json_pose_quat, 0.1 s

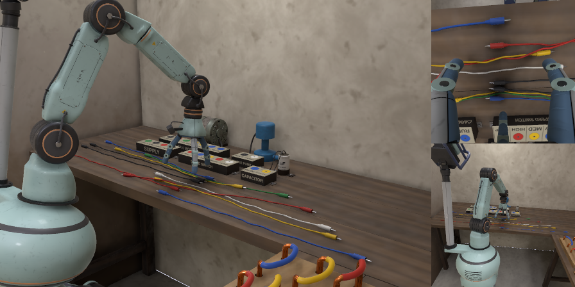R 347 -152 71, -14 0 -99, 55 83 -8, 142, tips 0 -82 147, 71 41 147, -71 41 146. Base. Camera -747 -1244 560, 72 64 -26, 66 -75 -1
{"arm": {"position": [0.347, -0.152, 0.071], "rotation": [0.067, -0.289, -0.955, 0.021], "gripper": 0.142, "thumb": [0.000, -0.082, 0.147], "index": [0.071, 0.041, 0.147], "middle": [-0.071, 0.041, 0.146]}, "base": [0.000, 0.000, 0.000]}

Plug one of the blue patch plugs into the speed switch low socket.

{"arm": {"position": [0.351, -0.154, 0.072], "rotation": [0.066, -0.302, -0.951, 0.023], "thumb": [0.000, -0.076, 0.147], "index": [0.066, 0.038, 0.147], "middle": [-0.066, 0.038, 0.146]}, "base": [0.000, 0.000, -0.001]}
